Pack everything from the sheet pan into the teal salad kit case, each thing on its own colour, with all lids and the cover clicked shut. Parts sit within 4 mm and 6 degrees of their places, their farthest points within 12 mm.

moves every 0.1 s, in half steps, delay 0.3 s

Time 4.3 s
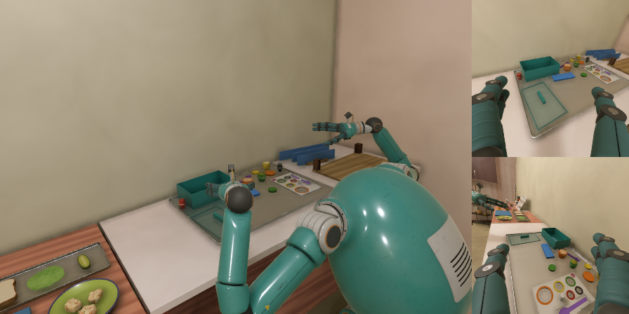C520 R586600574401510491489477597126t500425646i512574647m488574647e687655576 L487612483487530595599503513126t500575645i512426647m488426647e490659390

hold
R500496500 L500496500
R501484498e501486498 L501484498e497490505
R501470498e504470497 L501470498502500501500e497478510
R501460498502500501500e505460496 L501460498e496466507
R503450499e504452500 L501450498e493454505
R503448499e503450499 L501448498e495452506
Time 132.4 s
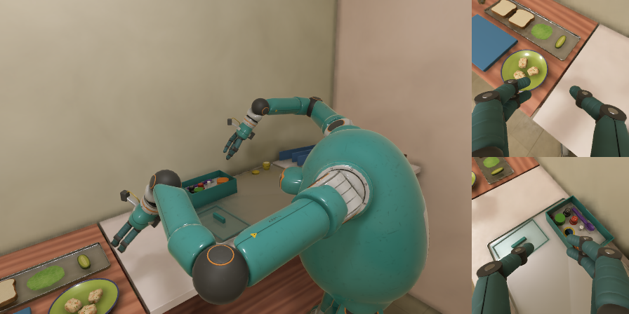C520 R485608558439579498497501600050t500465645i512533647m488533647e583574598 L417621433441577524537500593061t500539646i512461647m488462647e486588353

R511506526500538496500
R513508527498538495500
R513508527498536495500
R511508526498536495500
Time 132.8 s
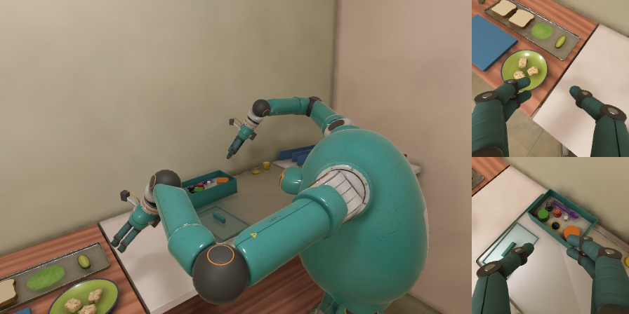C520 R487610564443581514524501597050t500465645i512533647m488533647e582574598 L417621433441577524537500593061t500539646i512461647m488462647e486588353

R511508526498536495500
R511508526497536496500
R511508526497536496500
R511508526497538496500
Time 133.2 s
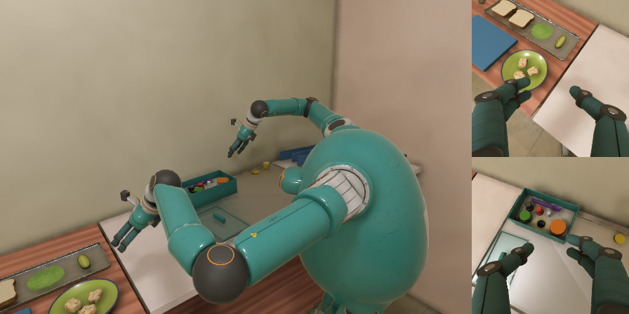C520 R490612570452584527550501586050t500465645i512533647m488533647e579574598 L417621433441577524537500593061t500539646i512461647m488462647e486588353

R511506526497538496500
R511508526496536495500
R512508529496536495500e490496497
R512508529497536496500
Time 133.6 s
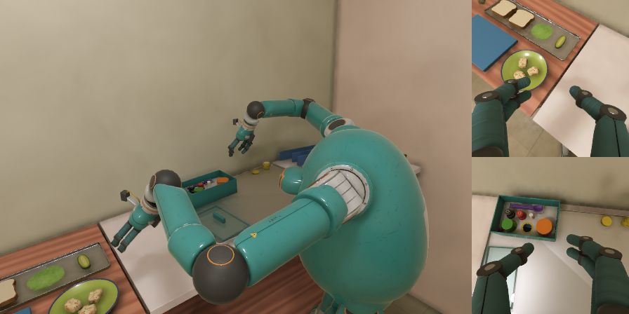C520 R493614577464586537572501569050t500465645i512533647m488533647e576575597 L417621433441577524537500593061t500539646i512461647m488462647e486588353

R510506528496536498500
R510510528495536497500
R510508528495536497500
R510508528495536497500e494494499
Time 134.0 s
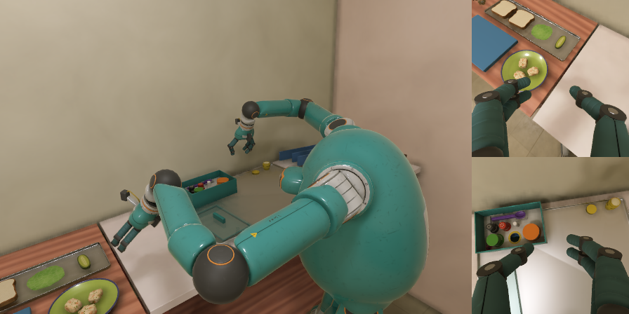C520 R496615583477588542588501547050t500465645i512533647m488533647e573575597 L417621433441577524537500593061t500539646i512461647m488462647e486588353

R512508529494536499500e498484499
R512506529496536500500e498490499
R512506529496536500500e496494498
R510506528494536499500e499488497
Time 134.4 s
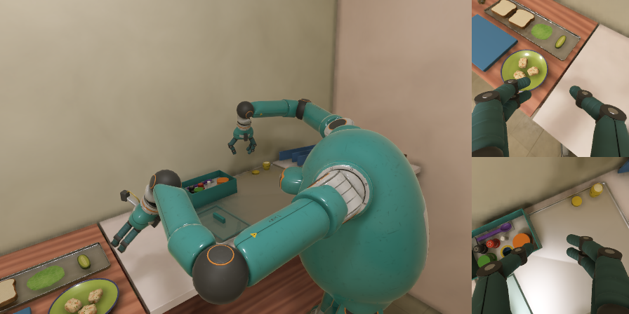C520 R499617589490590542598501521050t500465645i512533647m488533647e571575596 L417621433441577524537500593061t500539646i512461647m488462647e486588353

R512508529494536499500e499490497
R512506529495536502500
R512510529495536502500
R512510529495536502500
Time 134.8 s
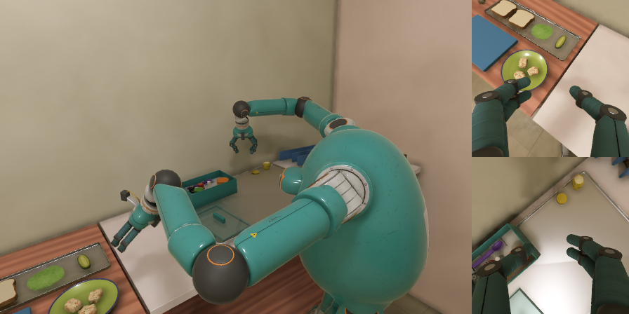C520 R502619595502592539600501493050t500465645i512533647m488533647e571573596 L417621433441577524537500593061t500539646i512461647m488462647e486588353

R510508528495536502500
R512506529495536502500
R512506529494536504500
R512508529494536504500
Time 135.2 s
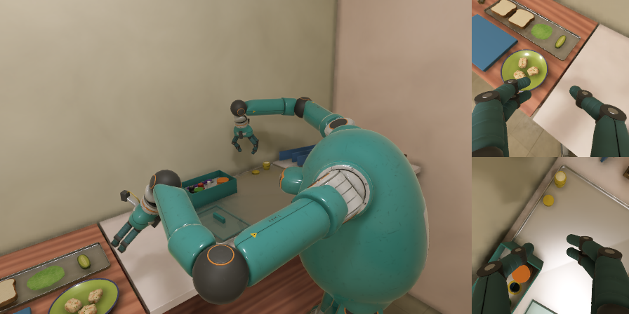C520 R505621602511594533594501466050t500465645i512533647m488533647e571573596 L417621433441577524537500593061t500539646i512461647m488462647e486588353

R512508529495536504500
R512508529495536504500
R513508531495536504500
R514508530495536504500
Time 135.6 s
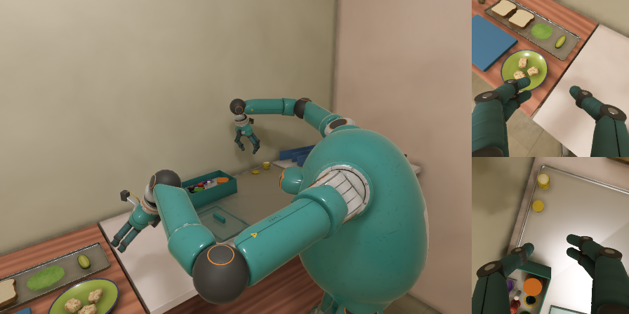C520 R507622608517596524581501441050t500465645i512533647m488533647e572574596 L417621433441577524537500593061t500539646i512461647m488462647e486588353

R514508530495536504500
R512508529497536505500
R512508529496536507500
R514508530496536507500
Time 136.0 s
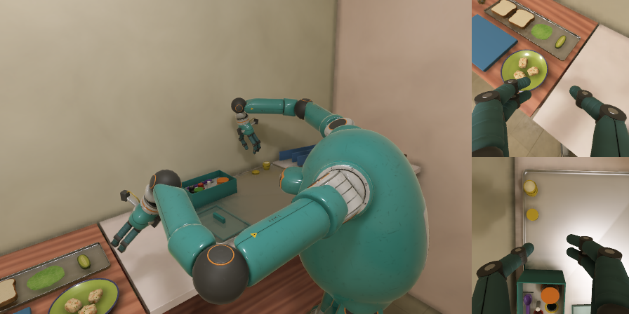C520 R510624614519597515562500421050t500465645i512533647m488533647e573575597 L417621433441577524537500593061t500539646i512461647m488462647e486588353

R514506530499536506500
R512506529499534506500
R512508529498534508500
R515510528498536508500
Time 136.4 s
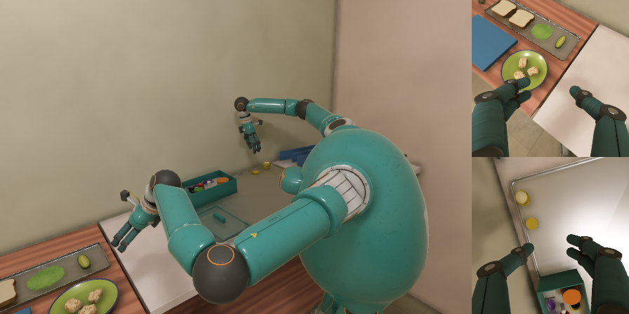C520 R513626620518598507537500407050t500465645i512533647m488533647e574576597 L417621433441577524537500593061t500539646i512461647m488462647e486588353

R515508528499536506500
R514508530501536507500
R514508530501536507500
R515508528500536509500
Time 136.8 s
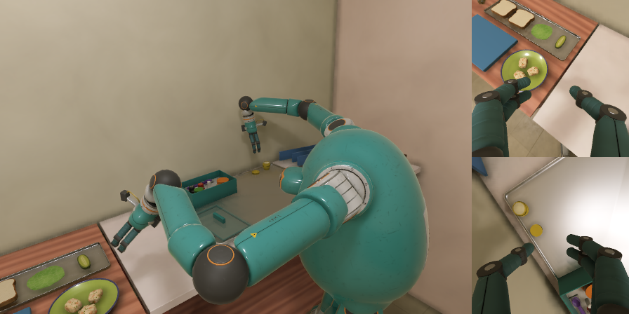C520 R516628626513599502511500401050t500465645i512533647m488533647e577577598 L417621433441577524537500593061t500539646i512461647m488462647e486588353

R513508527501536507500
R513508527503536508500
R513506527503534508500
R514506525504530506500
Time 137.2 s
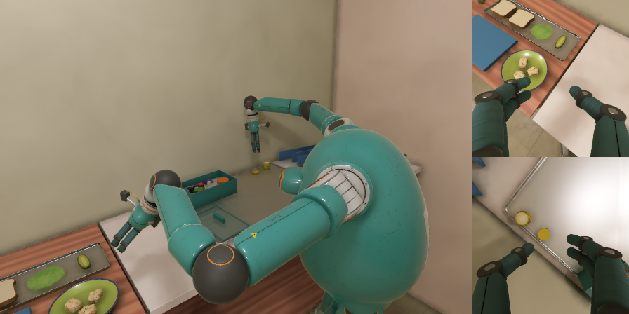C520 R519629633508600498484500401050t500465645i512533647m488533647e579577598 L417621433441577524537500593061t500539646i512461647m488462647e486588353

R509506518502524505500
R505504512501516503500
hold
R501500503502502501500
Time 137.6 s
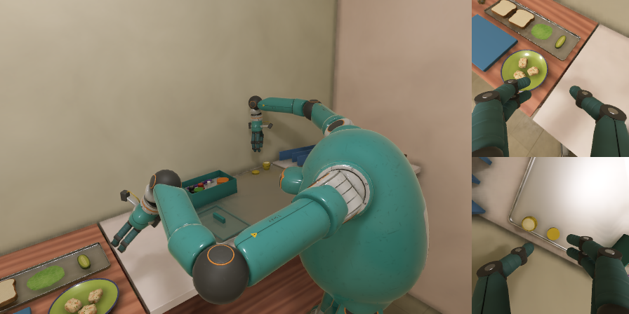C520 R522631638502600499460500408050t500465645i512533647m488533647e583577598 L417621433441577524537500593061t500539646i512461647m488462647e486588353

hold
R500500500
R496504498t500499500i500501500m500501500
R483518498500504500500
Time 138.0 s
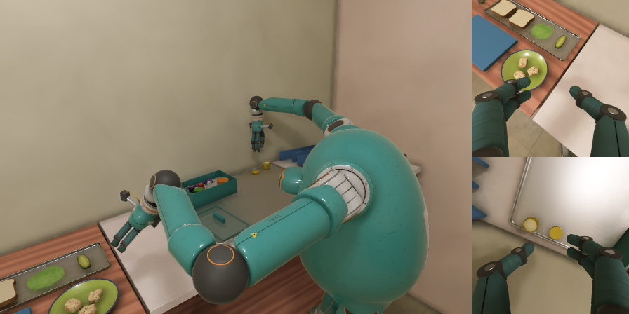C520 R522631640501600500455500411050t500465645i512533647m488533647e583578598 L417621433441577524537500593061t500539646i512461647m488462647e486588353

R471536496498510499500
R469554495498514499500i500501500
R475564496500512500500
R487566500500508500500
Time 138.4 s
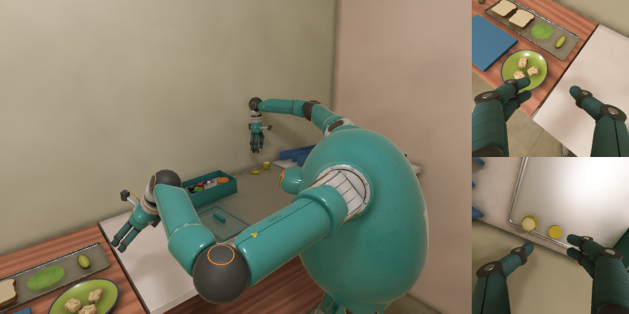C520 R520634639501600499453500412052t500465645i512534647m488534647e582578598 L417621433441577524537500593061t500539646i512461647m488462647e486588353

R497566501
R500558500
R500544500
R500524500
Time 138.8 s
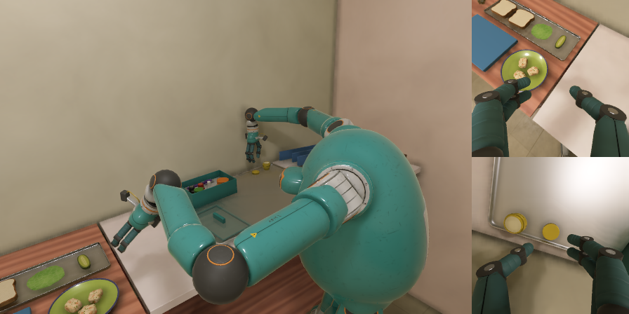C520 R515648639501600498446499416052t500465645i512534647m488534647e577585598 L417621433441577524537500593061t500539646i512461647m488462647e486588353

R501508498
hold
hold
R500514500
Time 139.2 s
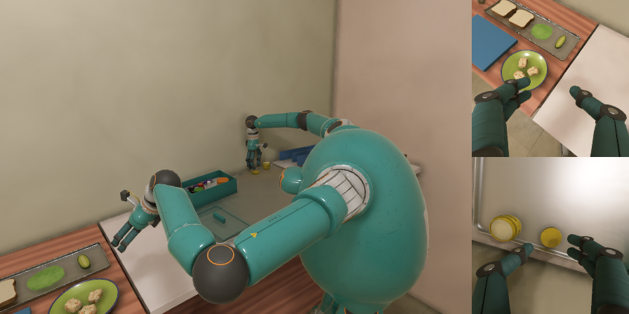C520 R515656639501600498447499415052t500465645i512534647m488534647e576589598 L417621433441577524537500593061t500539646i512461647m488462647e486588353

R501528498503500499500
R501534498
R500530500t500504500i500496500m500496500
R500526500t500512500i500488500m500488500
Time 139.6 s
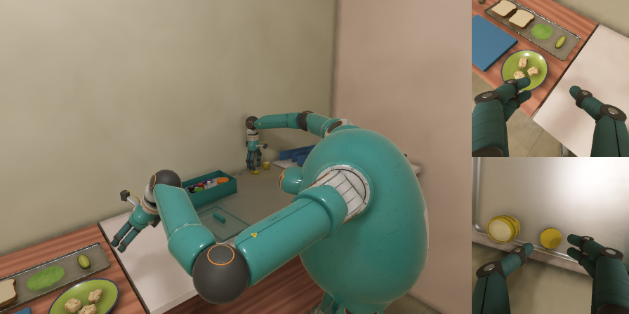C520 R515658639501600499447500415052t500465645i512534647m488534647e576590598 L417621433441577524537500593061t500539646i512461647m488462647e486588353

R500520500i500488500m500488500
R500512500t500511500i500488500m500488500
Rt500501499i500498499m500499499
Rt500506498i500496498m500496498
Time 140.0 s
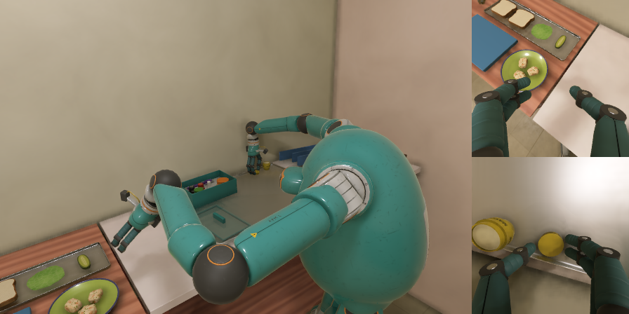C520 R515664638502600500447500416039t500471645i512528647m488528647e576592597 L417621433441577524537500593061t500539646i512461647m488462647e486588353

Rt500511496i500494497m500494497
hold
R502504501i500492498m500492499
hold
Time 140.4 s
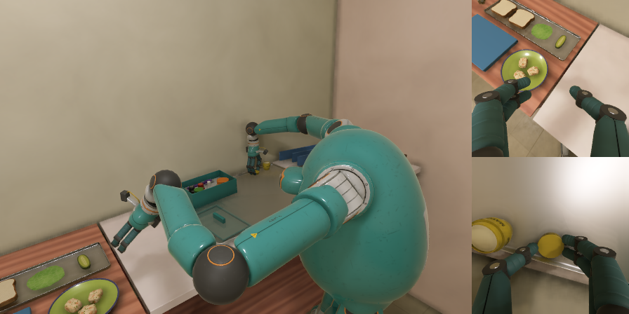C520 R515664638501600500447500415036t500473645i512526646m488526646e575593597 L417621432441577524537500593061t500539646i512461647m488462647e486588353

hold
R502494501
R502480501
R504458502500498500500
R507446504500494500500t500507499i500493499m500493499
R521444515500488500500i500494499
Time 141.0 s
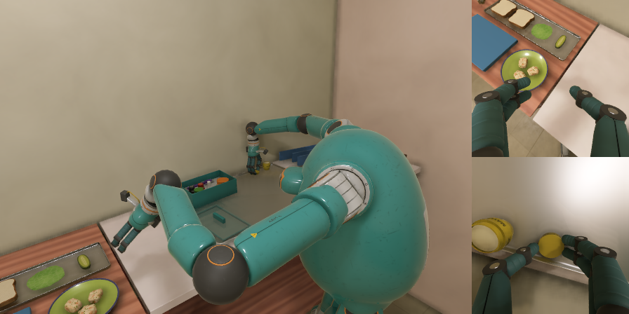C520 R515663638501600500447500415032t500475644i512524646m488525646e575593597 L417621433441577524537500593061t500539646i512461647m488462647e486588353

R535454524498478499500t500508498
R546468533498472499500t500510497m500494498
R552482535500470500500i500495499
R544494529500474500500
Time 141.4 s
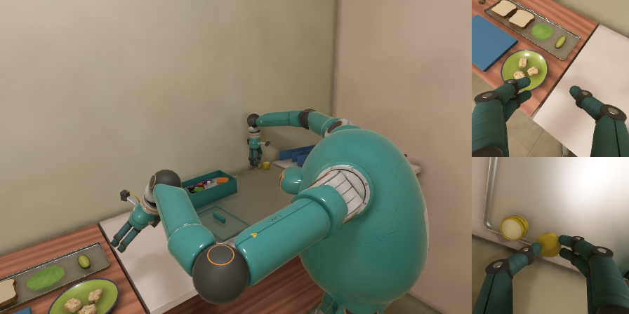C520 R519652641502600500453501412025t500478645i512520645m488521646e578588598 L417621432441577524537500593061t500539646i512461647m488462647e486588353

R528498519500482500500
R513500509
hold
R500500500500500500500
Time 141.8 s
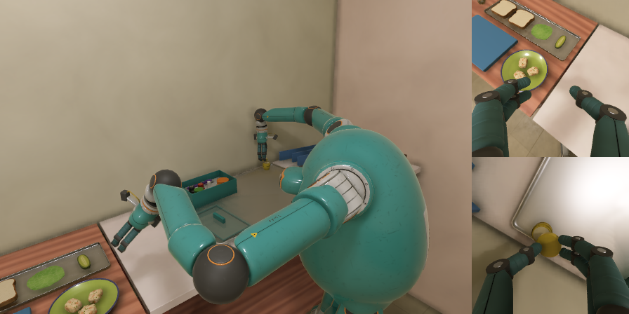C520 R528649647502600500472500404025t500478645i512520646m488521646e584585599 L417621433441577524537500593061t500539646i512461647m488462647e486588353

hold
R500500500503500499500
R502504501508500497500
R504506500513500496500
R504508500521500495500
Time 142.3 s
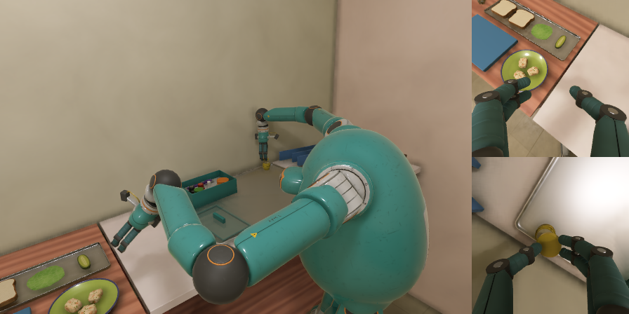C520 R529649648501600500474501404025t500478645i512520646m488521646e585584599 L417621433441577524537500593061t500539646i512461647m488462647e486588353

R504510500523500494500
R504512500521500495500
R504514500515500497500
R504508502508500497500
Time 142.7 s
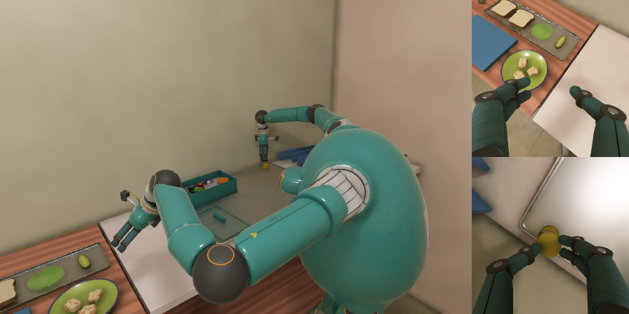C520 R530650648505599512474513404025t500478645i512520646m488521646e588583599 L417621433441577524537500593061t500539646i512461647m488462647e486588353

R500502500503500499500
R498500499
hold
hold
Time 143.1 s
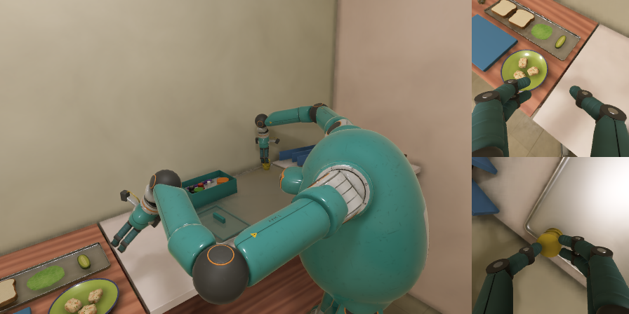C520 R531652649507597522474523406025t500478645i512520646m488521646e590582599 L417621433441577524537500593061t500539646i512461647m488462647e486588353

R500504500
R500510500497500501500
R501512498
R501510498
R500506500
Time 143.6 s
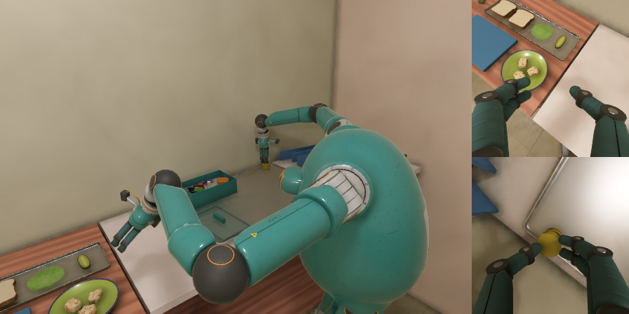C520 R531653649507597522474523406025t500478645i512520646m488521646e590582599 L417621433441577524537500593061t500539646i512461647m488462647e486588353

R500504500t500508497i500496499m500496499
Rt500503499i500498500m500499500
Rt500499500i500501500m500501500
Rt500498500i500502500m500502500
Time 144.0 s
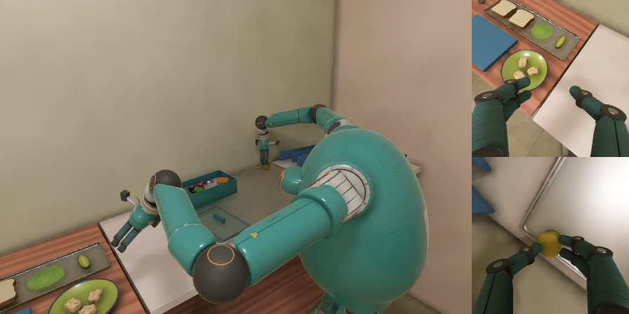C520 R531655648507598521474522406025t500478645i512520646m488521646e590583599 L417621433441577524537500593061t500539646i512461647m488462647e486588353

Rt500496500i500504500m500503500
Rt500496500i500504500m500504500
hold
Rt500498500i500503500m500503500
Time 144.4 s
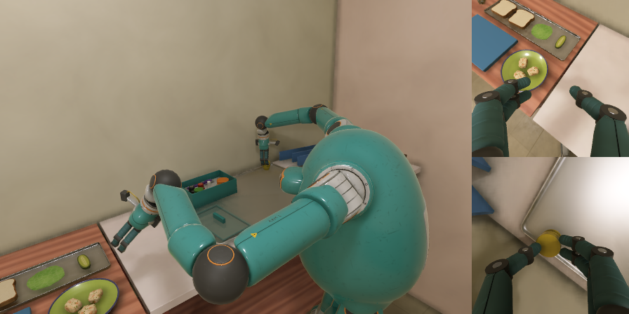C520 R531655648507598521474522406028t500477645i512522646m488522646e590583599 L417621433441577524537500593061t500539646i512461647m488462647e486588353

R500498500499500502500t500498500i500503500
R501492503489500503500t500498501
R503486508478500507500m500501501
R502486510473500509500i500501501
R503488508473500509500m500501500
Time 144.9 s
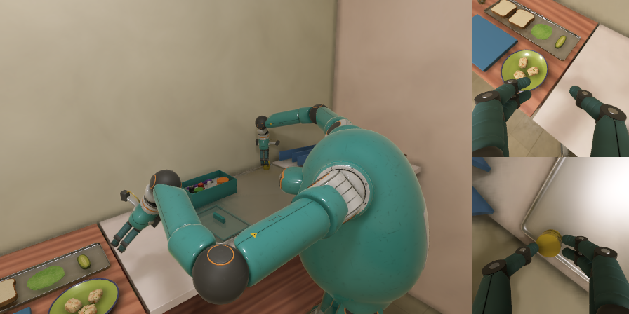C520 R531655648506598520474521406036t500473645i512526646m488526646e590583599 L417621433441577524537500593061t500539646i512461647m488462647e486588353

R500494504483498507500
hold
R500500500500500500500
hold
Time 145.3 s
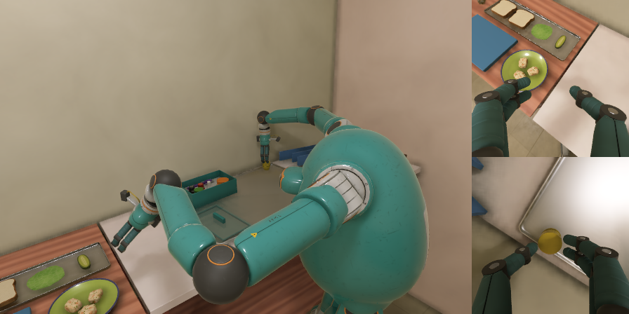C520 R531652650501600502473503404039t500471646i512528647m488528647e587585599 L417621433441577524537500593061t500539646i512461647m488462647e486588353

Rt500505500i500495500m500496500
Rt500512500i500487500m500489500
Rt500512500m500489501
Rt500502499i500498499m500499500
Rt500509497i500493498m500493498
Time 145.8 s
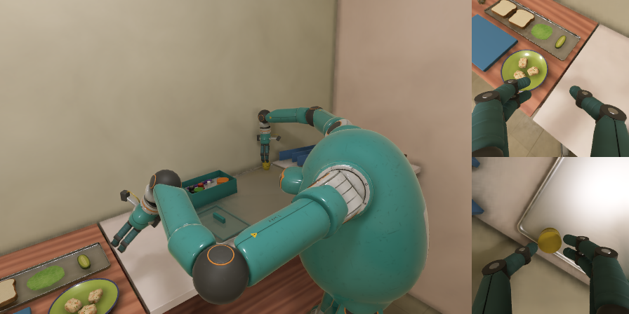C520 R531652650499600500474500403038t500472646i512527647m488527646e586585599 L417621433441577524537500593061t500539646i512461647m488462647e486588353

Rt500503500i500497500m500496500
Rt500509497i500492498m500492498
Rt500516493i500486495m500486495
Rt500498501i500500501m500499500
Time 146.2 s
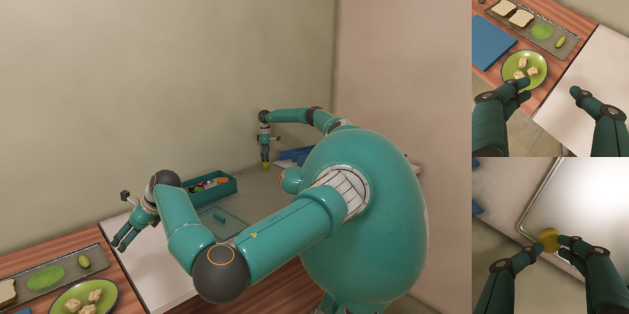C520 R531652650499600500474500403020t500481645i512518646m488519646e586585599 L417621433441577524537500593061t500539646i512461647m488462647e486588353

Rt500501500i500498500m500498500
R502500501500502500500t500490505i500507503m500506503
R502506501m500504502
R502514501
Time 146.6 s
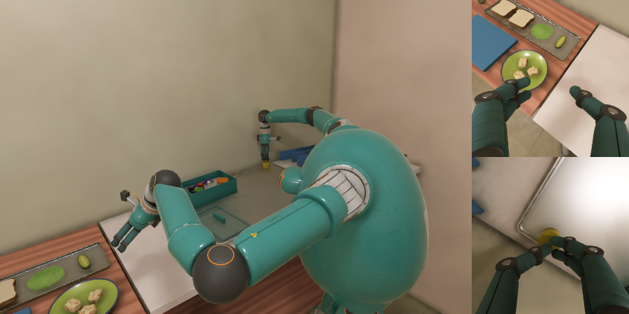C520 R531652650500600500474500403000t500494641i512507644m488508643e586585599 L417621433441577524537500593061t500539646i512461647m488462647e486588353

R500518500
R501518498
R501524498i500501500
R501530498i500502501
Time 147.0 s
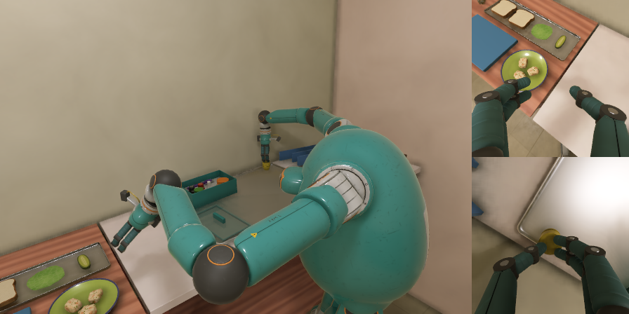C520 R532653650499600500473500404011t500485645i512513646m488513646e586586599 L417621433441577524537500593061t500539646i512461647m488462647e486588353

R501530498m500502501
R501530498t500499501
R501524498i500503502
R500514500
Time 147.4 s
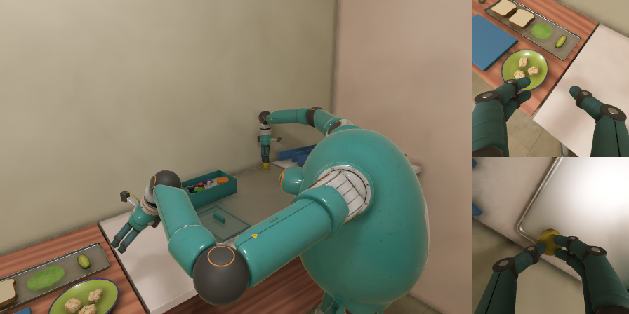C520 R532653650499600501473501404011t500485645i512513646m488513646e586586599 L417621432441577524537500593061t500539646i512461647m488462647e486588353

R499504502t500498501m500503502
R499496502i500503502
R500492500i500503501
R498490499t500494501i500507501m500506501
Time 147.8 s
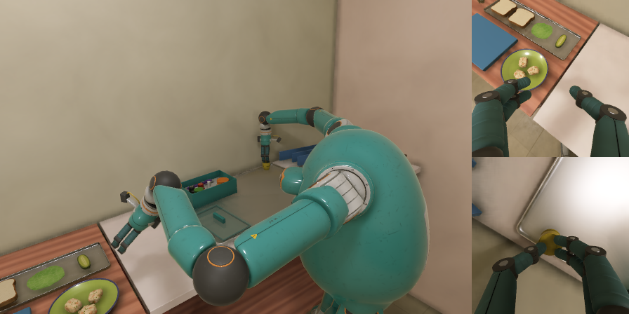C520 R532653650499600501473500404011t500485645i512513646m488514646e586586599 L417622432441577524537500593061t500539646i512461647m488462647e486588353

Rt500488500i500512499m500512499
Rt500484500i500516499m500516499
hold
hold
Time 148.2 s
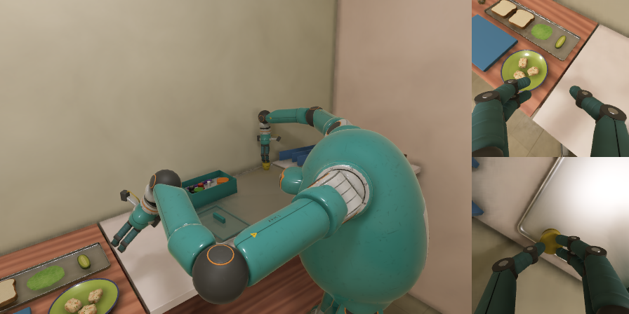C520 R531652650499600500473500404017t500483646i512517648m488517648e586586599 L417621433441577524537500593061t500539646i512461647m488462647e486588353

Ri500503500
hold
hold
hold
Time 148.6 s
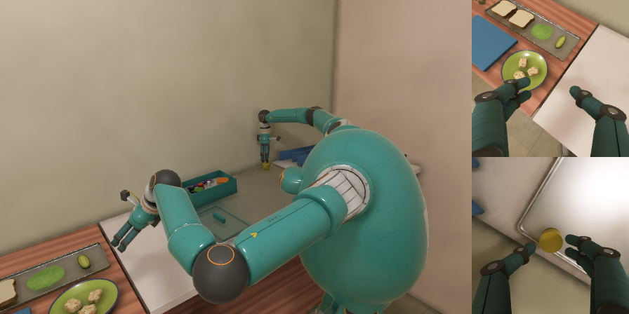C520 R531652650499600500473500404047t500468646i512532647m488531647e586585599 L417621433441577524537500593061t500539646i512461647m488462647e486588353

hold
R500510500
R500520500
R502524501501498498500
R500520500
R500512500500500500500
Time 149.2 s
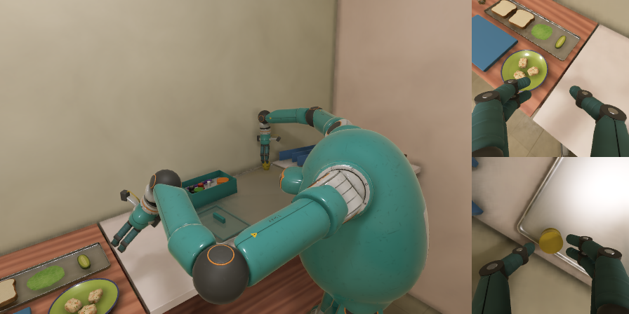C520 R531653650499600500473500404048t500467646i512532647m488532647e586586599 L417621433441577524537500593061t500539646i512461647m488462647e486588353

hold
hold
Rt500505500i500496500m500496500
Rt500513500i500488500m500488500
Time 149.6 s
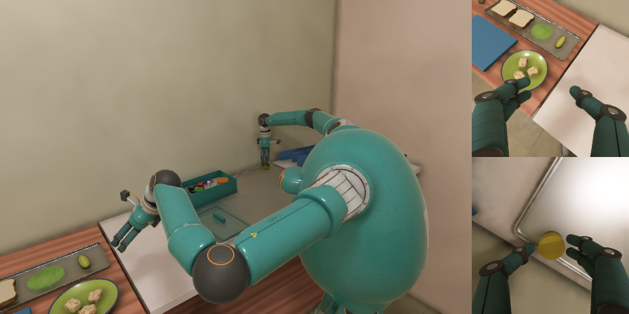C520 R531656650500600500474500404048t500467646i512532647m488532647e585588599 L417621433441577524537500593061t500539646i512461647m488462647e486588353

Ri500488500m500488500
Rt500504499i500497500m500497500
Rt500512495i500492497m500491497
Rt500523490i500485494m500484494
Rt500527488i500480493m500479493
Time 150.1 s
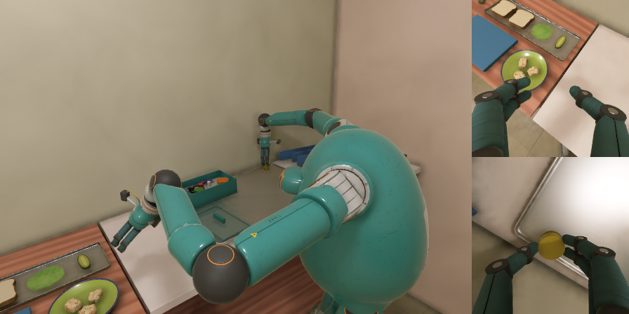C520 R531656650500600500474500404035t500474647i512525647m488527647e585588599 L417621433441577524537500593061t500539646i512461647m488462647e486588353

R500496500t500525489m500479493
R500492500t500526489i500479493m500478492
R498484499
R498478499
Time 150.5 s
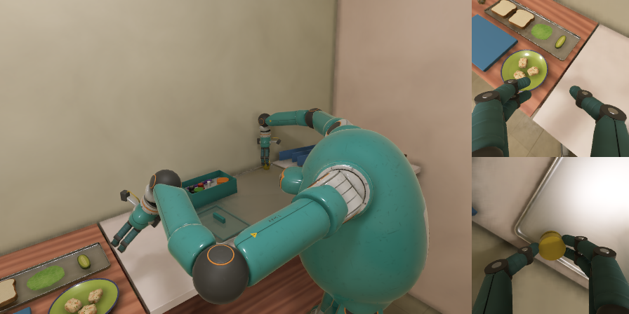C520 R532656650500600500474500404032t500476645i512525646m488526647e585588599 L417621433441577524537500593061t500539646i512461647m488462647e486588353

R500474500
R500474500
R500484500
hold
